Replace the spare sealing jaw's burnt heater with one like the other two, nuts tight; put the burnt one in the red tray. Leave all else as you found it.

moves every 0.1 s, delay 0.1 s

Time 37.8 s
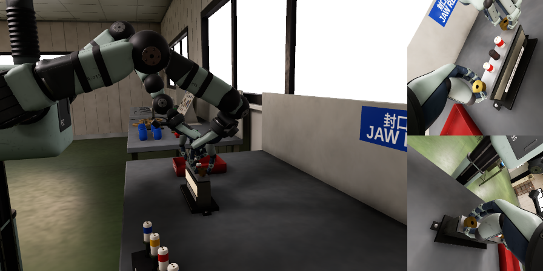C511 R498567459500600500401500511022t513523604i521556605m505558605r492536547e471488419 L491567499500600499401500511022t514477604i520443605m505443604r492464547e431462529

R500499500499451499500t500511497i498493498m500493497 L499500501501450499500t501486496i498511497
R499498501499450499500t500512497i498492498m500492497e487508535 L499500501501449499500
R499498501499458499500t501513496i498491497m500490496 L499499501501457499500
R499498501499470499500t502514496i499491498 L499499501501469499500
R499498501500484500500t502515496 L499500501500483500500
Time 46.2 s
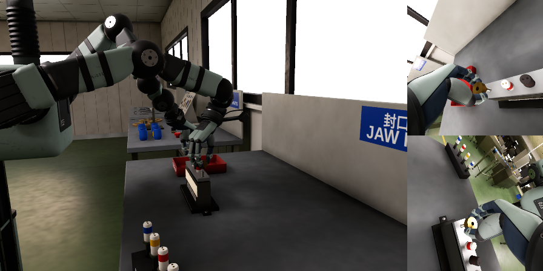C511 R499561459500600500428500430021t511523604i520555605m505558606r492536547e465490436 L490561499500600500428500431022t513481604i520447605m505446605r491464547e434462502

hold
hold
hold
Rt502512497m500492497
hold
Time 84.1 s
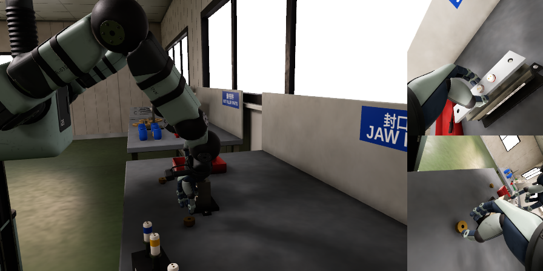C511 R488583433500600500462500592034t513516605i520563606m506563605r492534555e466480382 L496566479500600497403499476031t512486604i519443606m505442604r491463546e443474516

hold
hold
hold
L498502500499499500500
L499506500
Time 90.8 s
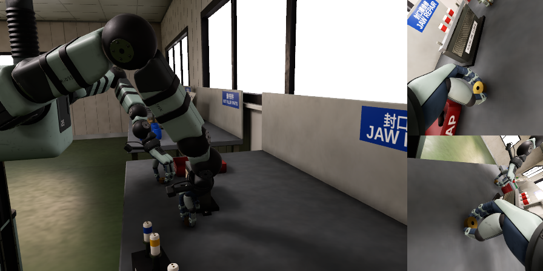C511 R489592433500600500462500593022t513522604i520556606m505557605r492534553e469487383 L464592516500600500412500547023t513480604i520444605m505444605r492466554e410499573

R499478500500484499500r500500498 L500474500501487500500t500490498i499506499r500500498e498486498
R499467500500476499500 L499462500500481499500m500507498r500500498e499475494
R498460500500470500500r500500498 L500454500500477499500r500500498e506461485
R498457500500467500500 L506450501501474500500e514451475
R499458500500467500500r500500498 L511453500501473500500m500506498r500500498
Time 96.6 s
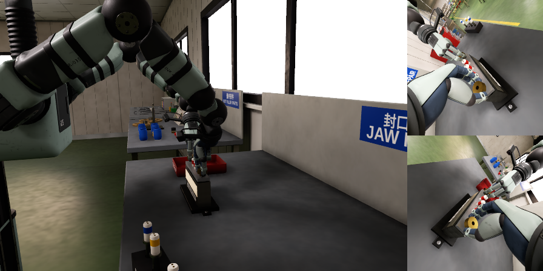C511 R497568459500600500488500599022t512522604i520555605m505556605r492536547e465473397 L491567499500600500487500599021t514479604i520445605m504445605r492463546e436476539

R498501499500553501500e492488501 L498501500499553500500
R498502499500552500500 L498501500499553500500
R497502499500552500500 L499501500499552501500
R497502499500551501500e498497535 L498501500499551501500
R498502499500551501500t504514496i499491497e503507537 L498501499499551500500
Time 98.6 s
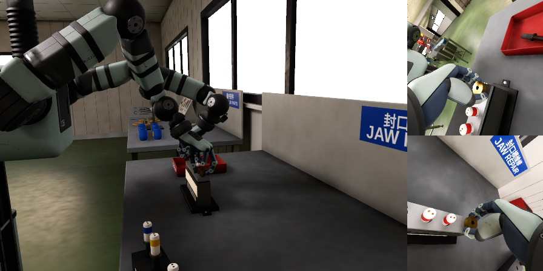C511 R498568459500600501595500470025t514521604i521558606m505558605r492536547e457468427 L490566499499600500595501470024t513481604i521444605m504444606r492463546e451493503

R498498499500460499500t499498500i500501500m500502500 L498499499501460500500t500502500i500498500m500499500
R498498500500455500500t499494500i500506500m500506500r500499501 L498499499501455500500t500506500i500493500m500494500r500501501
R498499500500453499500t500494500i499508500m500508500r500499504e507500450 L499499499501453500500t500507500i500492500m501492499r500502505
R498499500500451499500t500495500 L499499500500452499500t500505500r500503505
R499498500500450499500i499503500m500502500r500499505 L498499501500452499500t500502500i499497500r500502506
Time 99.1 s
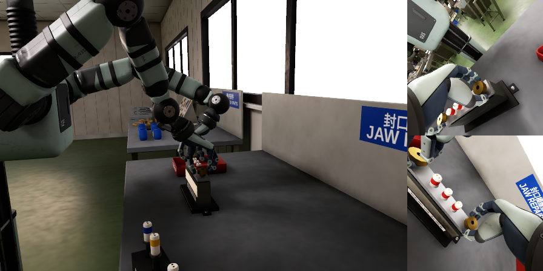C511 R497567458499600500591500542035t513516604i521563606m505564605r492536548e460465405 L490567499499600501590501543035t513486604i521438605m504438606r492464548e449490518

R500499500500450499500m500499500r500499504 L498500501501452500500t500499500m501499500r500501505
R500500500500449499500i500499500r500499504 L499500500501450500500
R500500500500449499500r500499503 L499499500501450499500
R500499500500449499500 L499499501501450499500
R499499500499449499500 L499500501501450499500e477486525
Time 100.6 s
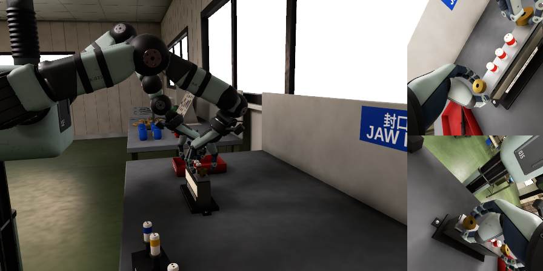C511 R498567459500600500401500487039t513514604i520566605m505565605r492534555e469490426 L490567499499600500401499489039t513487604i520435605m505435605r492467555e433464525

R498499500500457499500 L499500499501455499500
R498498500499468500500 L499499499501466499500
R499499500499481500500 L499499500500480499500
L499500500500492500500
R498500499500499500500 L499500500500498500500
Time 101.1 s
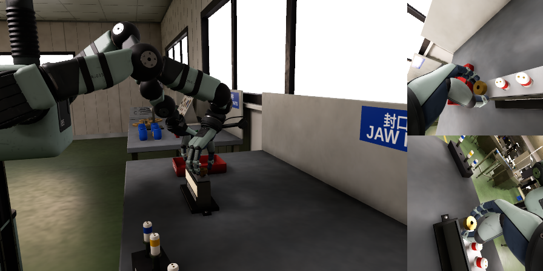C511 R498567459500600500431500427039t513514604i520566605m505565605r492534555e464492439 L491567499500600500431500428039t513487604i520435605m505435605r492467555e439468505

R498499499
Ri500499500
Rt500504500i500496500m500496500 Lt500496500i500504500m500504500
Rt500505500i500495500 Lt500495500m500507500
Ri500495500m500495500 Li500505500
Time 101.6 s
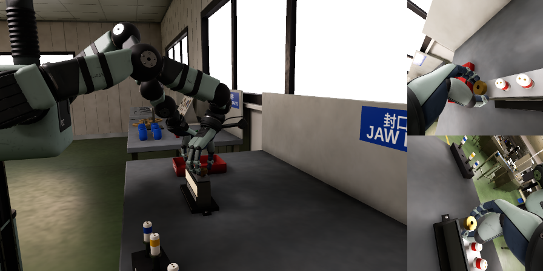C511 R498567459500600500432500426036t513515604i520564605m505563605r492534555e464492439 L491567499500600500432500426036t513485604i520437605m505436605r492467555e439468505

Rt500504500i500495500m500495500 Lt500496500i500504500
Rt500503500i500495500m500495500 Lt500496500i500504500m500504500
Rt500504500m500501500 Li500504500
Ri500500499m500501500 Lt500499500i501500500m501500500
Ri500498499m500498499 Lt500495499i500501500m500501500
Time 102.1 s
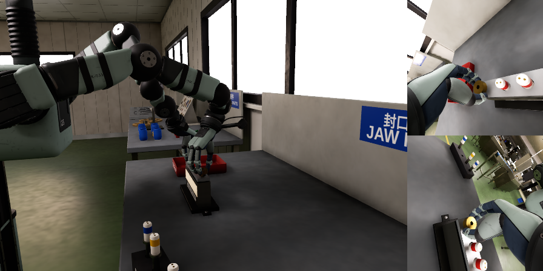C511 R498567459500600500432500427026t513521604i520558606m505560605r492534555e464492439 L491567499500600500432500426025t513481604i520443605m505444605r492467555e439468505

R499500500t500507499i499495499m500494499r500500498 Lt501489497i499504498m500503498r500500498
Rt501512497i499491499m500492498 Lt501484496i499507498m500506498
R499499499500508499500t501513496i499490498m500492498r500500497 L499499500500508500500r500500497
R499500499500519499500t501513496 L500499501500519500500t501485496i499508499m500506499
R498500499501533500500t502515495i499490497m499491497r500500498 L500499501500533500500t501485496m500506498r500500498
R498500499501545500500r500500498 L500500500500545501500i499508498r500500498
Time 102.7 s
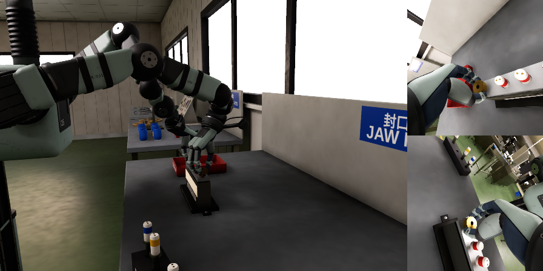C511 R498567459500600500423500436022t512522604i520557605m506558605r492534553e465492437 L491567499500600500423500436022t513478604i520443605m505445604r492466552e438467507

R498500499501549500500t503516496r500500498 L499500500499550501500t501484496r500500498
R498499499501549500500r500500498 L499500500499549501500
R498499500501549500500 L498501500499549500500r500500498e486505544
R499499499501550501500t504517495r500500498 L498501499499552501500
R498499499501551501500 L498500499499553501500
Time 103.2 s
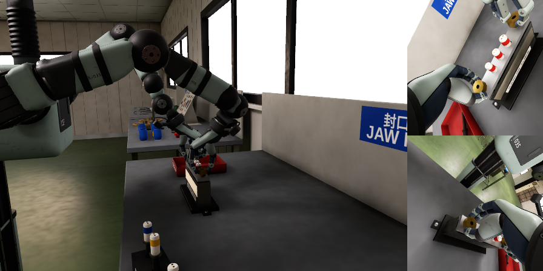C511 R498567459501600500402501520022t512522604i521556605m504556605r492534550e470486419 L491567499500600500402500518021t513478604i520443605m505445604r492466550e431464532

R498500499501552500500 L498500499498553501500i499509498r500499499
R498500499501552500500r500501499 L497500499499553501500
R498499499501552501500 L497500498499553500500
R498499499501553501500 L497500498499553500500
R498499499501553500500 L497500499499553500500r500499499
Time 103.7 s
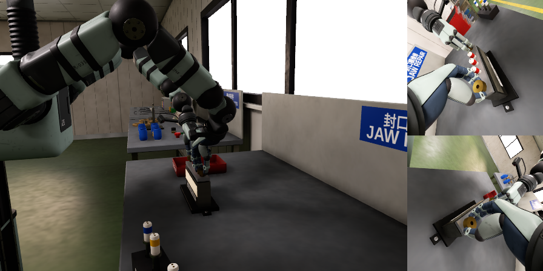C511 R498567459500600500462500593022t512522604i521556605m504556605r492535548e467475399 L491567499500600500462500592021t512478604i520443605m505444604r492466548e433472540

R497499500501552500500i498490498m501493498r499501499e490488486 L497500499500552501500
R497499500501552500500 L497499499500553501500
R497499500501552501500 L497499499499552501500
R497500500500551501500t504515496 L497499500499551500500
R497500500500549500500t504512497i498491497m500493497r500501500e495491538 L497499500499549500500
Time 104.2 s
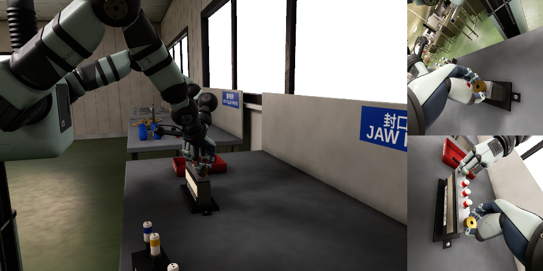C511 R498567458500600501557499582022t512523604i521557606m505557605r491536547e461467394 L491567499500600500557500582021t512478604i520443605m505445604r492465547e445485528

R497500500500549500500t503510498i498492498m500494498 L497499500500548500500
R498501501500549501500t503508498i498492498 L497499501500548500500t503486496i499508498r500499500
R498500501500550501500t502509498i498490498 L496499501500550500500
R498501500500549501500t501511497i498490497e496513549 L497499501500548500500
R499501500500541500500 L497500501500539500500
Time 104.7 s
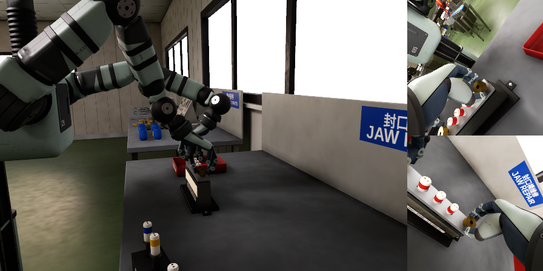C511 R498567458500600501600500505022t514523604i520558606m506557605r491537547e456463419 L491567499500600500600500503021t512478604i520443605m505445604r492464547e451494510

R499501500499529500500 L498500501500527500500e500501480
R498500500499514500500 L498499501500513500500
Rt501515496m500494498
Rt501516495i499489497
hold
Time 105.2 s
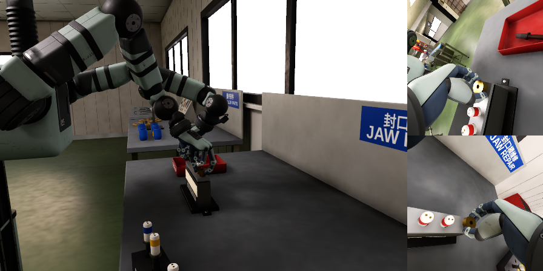C511 R498567458501600500592499461022t514522604i520557605m506556605r491537547e455467431 L490567499499600500592500460021t513478604i520443605m505445604r492464547e451494501

Rt500511497i499493498m500496498 Lt501491498i499505499m500503499
R498500500500498501500t500502500i499498500m500499500 L498500502500497499500t500498500i500501500m500501500
R498500500500497501500t500499500i499500500m500501500 L498500502500495499500t500501500i500499500m500499500
R498500500500494500500t500499500i499500500 L498499501501492500500
R498500500500488500500t500499500i500501500m500501500 L498500501501487500500t501500500i500499500m500499500
R499500501500477500500t500498500m500501500 L498500501500477500500t501500500i500499500m500499500
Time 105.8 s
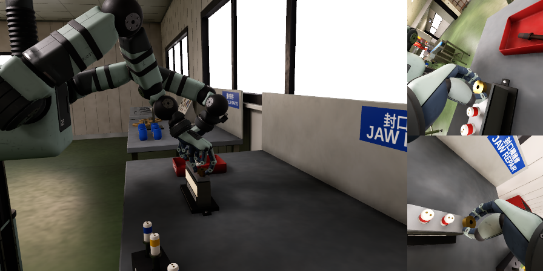C511 R498567458500600500594500466025t514521604i520559606m506558605r491537547e456467430 L490567499500600500594500465025t512480605i520442605m505444605r492464547e451494502

R498500501500467499500t500496500i500503500m500504500e508495468 L498499500500466500500t501503500i500496500m500496500
R498499501500459499500t499493500i500506499m500508500r500499503 L499499500500458500500t501507500i500493500m500492500r500501503
R498499500500454499500i500506499m500508500r500498505 L499499500501454500500t501507499r500501504
R499498499500452499500t499496500i500504499r501498505e508499450 L499498500501452500500t500504500r500501504
R499498499500452499500t499498500i500501500m500501500r501498505 L499499499501452499500t500501500r500501504
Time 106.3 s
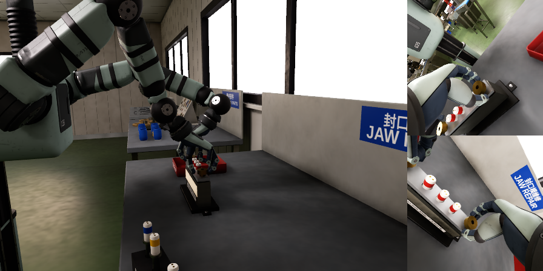C511 R497567458500600500596500529037t514515604i520564605m506565605r491535549e459464411 L491567499499600500596500529037t513486605i520436605m505437605r492465549e450493515

R500498500499450499500m500499500r500499504 L498499500500452499500r500501504
R500500499499449499500 L498499500500451500500r500501504
R500499499500449499500 L499500501501451500500
R500499500500448499500 L499500501501450499500
R500499500499449499500 L499500501501450499500
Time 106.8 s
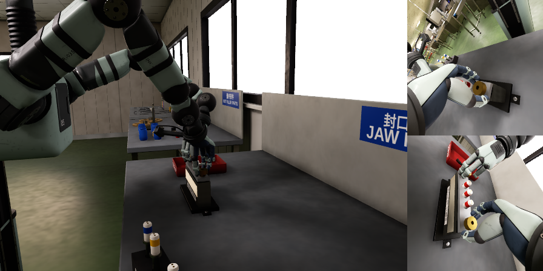C511 R497567458500600500535500594040t513513604i520566605m506566605r491534555e462469392 L491567499499600500534500594039t513487605i520435605m505435605r492466555e442481532

R499500500499450499500 L499500501501450499500e478484521
R499500500499450500500 L500500500501450499500m499497501
R500500499499449500500 L500500499501450499500
R499500499499449500500 L500499500501450499500
R498500499499449500500 L499499500501450499500
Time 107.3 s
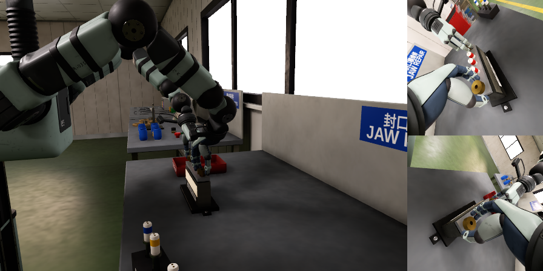C511 R498567459501600500444500583039t513513604i520566605m506565605r491534555e468478402 L491567499499600500443499582040t513487605i520435605m505435605r492466555e431471541

R498499499499450499500 L499499500501450499500
R498499499499450499500 L500498500501449499500
R499499499499451500500 L501499500501450499500e515491456
R499500499499451500500 L501499499501451498500m500501500
R499500499499451499500 L500499499501451499500
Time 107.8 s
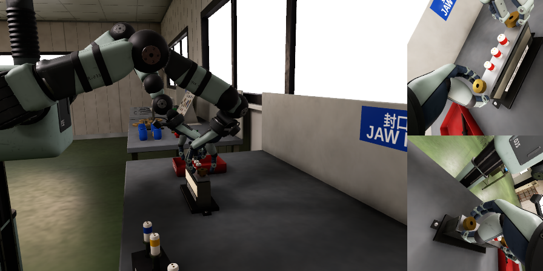C511 R498567459501600501400501502040t513513604i520566605m506565605r491534555e470489422 L491567499499600500400499503040t513487605i520435605m505434605r492466555e432463527

R498500500499452499500 L500499500501451499500
R498499500499460500500 L499498500501458499500
R498499500499470500500 L498499499500468499500
R499499500500483499500 L499500500500481499500
hold
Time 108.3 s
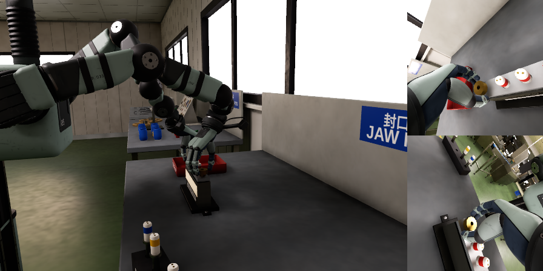C511 R498567459500600500429500430040t513513604i520566605m506565605r491534555e465493438 L491567499500600500428500431039t513487605i520435605m505435605r492466555e438466504

R498499499500500500500
R498499499
hold
Rt500501500i500499500m500498500 Lt500498500i500502500m500501500
Rt500505500i500495500m500495500 Lt500495500i500505500m500505500
Ri500492500 Lt500495500i500505500
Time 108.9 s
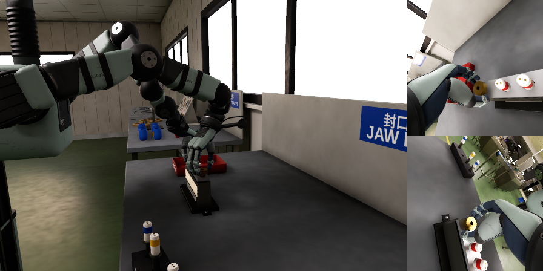C511 R498567459501600500432501427039t513513604i520565605m506565605r491534555e464492439 L491567499500600500432500427039t513487605i520435605m505435605r492466555e439467503

Ri500495500m500495500 Lt500495500i500505500m500505500
Rt499504500i500495500m500495500 Lt500495500i500505500m500505500
Rt499504500i500496500m500495500 Lt500498500i500501500m500501500
Ri500497500 L499499500t500493498i499502499m500502499r500500498
Rt500501500i500499500m500499500 Lt501487497i499504499m500504498
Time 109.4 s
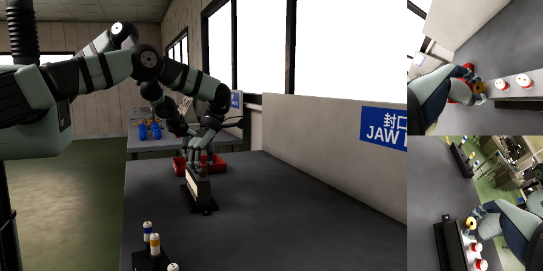C511 R498567459500600500432501427026t513519604i520558605m506558606r491534555e464492439 L491567499500600500432500427027t513482605i520442605m505442605r492466555e439467503

Rt501506498i499497499m500496498r500500499 Lt501484495i499506498m500506497r500500497
R499500500t501513496i499494498m499493497r500500497 Lt501485496
R499500500500501500500t502516496i499492498m499492497 L500499501500501500500t501484496i499508498m500506498r500500498
R499500500500510500500t501515496 L500499501500510500500m500506499r500500498
R499500500500521500500t501515496i499492498m500491497r500500498 L499498501500521501500r500500498
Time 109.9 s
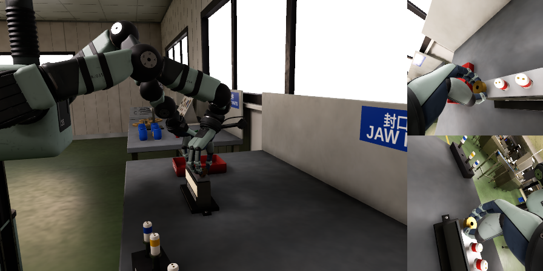C511 R498567459500600500431501427022t513522604i520556605m505557605r491534553e464493439 L491567499500600500431500427023t513480604i520444605m505444604r492466552e439467503

R498501500500535500500r500500498 L499499501500535501500m500505499r500500498
R498501500500546500500r500500498 L499500501499547501500t500484496r500500498
R498501500501551501500r500500498 L498500500499552501500
R498501500501551501500 L498500500499551500500r500499498e485505560
R499500500501552500500r500501498 L498500500498552500500
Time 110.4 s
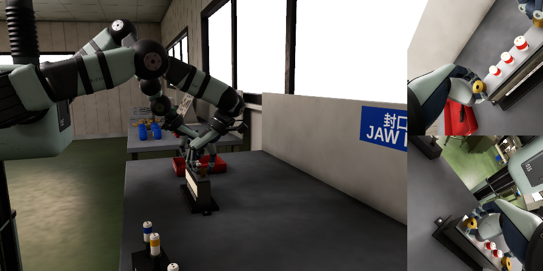C511 R498567458500600500401500486021t512522604i520555605m505557605r491534550e470491426 L491567499499600500401499486022t514479604i520444605m505445604r492466549e434463521

R499500500500553500500 L498500500498553501500
R499501500501553500500 L498500499499554501500
R499501500501553500500r500501499 L498500499499554501500m500507498r499499499
R499500500501553500500 L498500499498554501500
R499500500501553500500e491483466 L498500499498553501500
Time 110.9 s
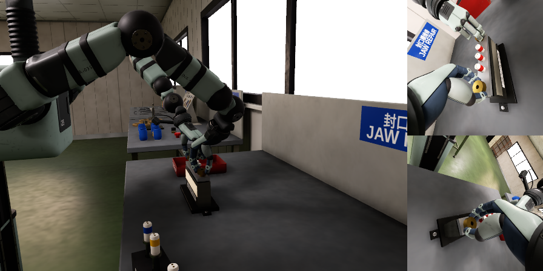C511 R498567458500600500433500575021t512522604i520555605m505557605r491535548e469479406 L491567499500600501433499575022t513478604i519443605m505444605r492465548e430470541

R499500500501553500500 L498499499499552500500
R499500500501553500500 L498499499499552500500
R499500500500552500500 L498499499499552501500
R499500500500553501500 L498499500499553501500
R499500499501552501500 L497499500499552500500
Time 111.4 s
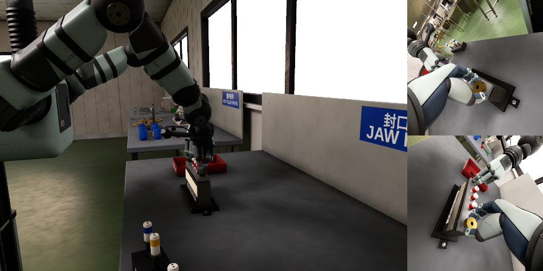C511 R497567459500600500526500596021t512522604i520555605m505557605r491535548e462469393 L491567499500600500526500597022t513479604i519444605m505444605r491464547e441481534

R498500499501551500500e494488529 L497499500500551500500
R498501499500550500500e495492539 L497499500500549500500
R498501499500549500500 L497499500500548501500
R498501499500549500500 L497499500500548500500
R499501499500551501500 L497499500499550500500
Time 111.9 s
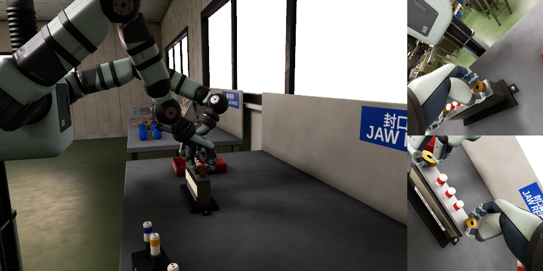C511 R498567459500600501594500535021t512523604i520556605m505558605r491535548e458463410 L491567499500600500594500534022t513479604i519444605m505444605r491464547e450492517

R499501499500547501500e498516544 L497499500500546500500
R499501498499538500500 L498500500500535500500
R498501498500525500500 L498499499500522500500
L498499500500509500500
hold
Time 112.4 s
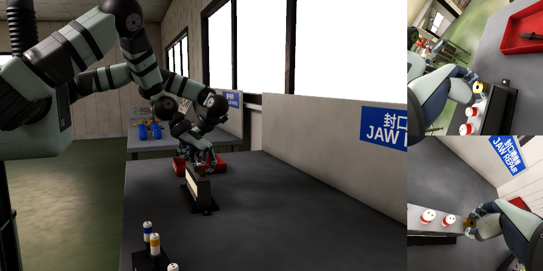C511 R498567459501600500593499463021t513523604i520556605m505557605r491535548e456467430 L490567499499600500593500463022t513479604i519444605m505445605r491464547e451495502

R498501498
hold
hold
Rt500511498i499494499m500493498r500501499 Lt500488497i500505499m500505498
R498501498499498501500t500504499i500498499m500498499r500500499 L498499499500498500500t500496499i500502499m500502499
R498501498499494501500t500499500i500501500m500501500r500499500 L498499499500494500500t500501500i500499500m500499500
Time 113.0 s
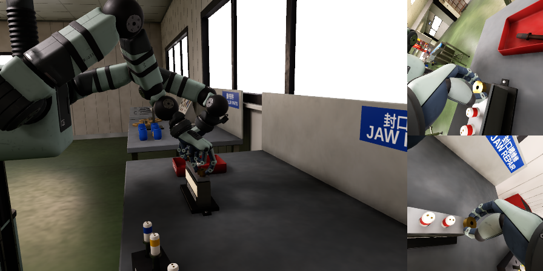C511 R498567459501600500592499462022t513522604i520556605m506557605r491536547e456468430 L490567499499600500592501462023t513479604i520444605m505444605r491464547e451495502

R498501499500490501500r500499501 L498499499501490500500
R498501499500479500500t499499500i500501500m500501500r500500501 L498499499501480500500t500501500i499499500m500499500
R498501499500468500500t499499500m500501500 L498499499500469500500i500499500m500499500
R498500499500460500500t499497500i500502500m500503500 L499499499500460500500t501503500i500497500m500497500
R499499500500455500500t500494500i499506500m500507500r500499502 L499499500501455500500t501507500i500493500m500493500r500501502
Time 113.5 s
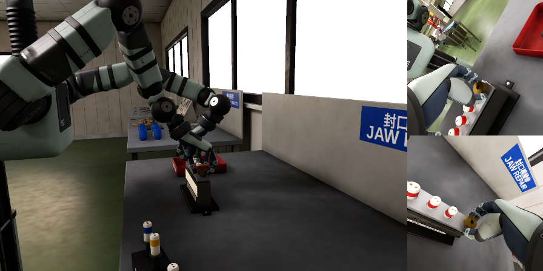C511 R497568458500600500600500500027t513520604i521560605m506559605r491535548e457465423 L490567499499600500600501500027t512481604i520442605m506442605r491464547e451495508

R498499501500452500500t500494500i499507499r500499504e509500448 L498499500501453500500t500506500m500493500r501502505
R499498500500452499500i499506500r500499505 L498499500501453499500t500503500r501502506
R499498499500451499500t499498500i500502500m500501500r500499505 L498499500501452499500r500501505
R500499499500449499500 L499499500501451500500r500500504
R501499500500449499500i500498500r500500502 L499500501501451500500
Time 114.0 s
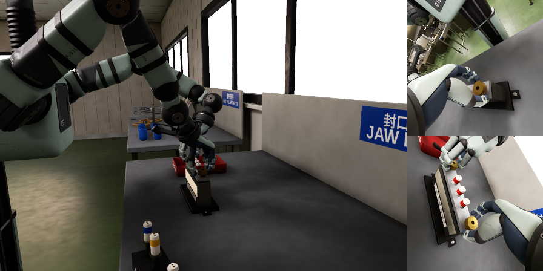C511 R497568458500600500563500578039t513514604i520567605m506566605r491534553e460466397 L490567499499600501562500579039t513487604i519435605m506435605r492466553e447487525

R501499500500449499500t500499500r500500501 L499500501501450499500e478479530
R500499500500449499500 L499500501501450499500
R499500500499449499500 L499500501501451499500
R499500500499449500500 L501499500501450498500
R500500500499450500500 L501500499501450499500m499498501
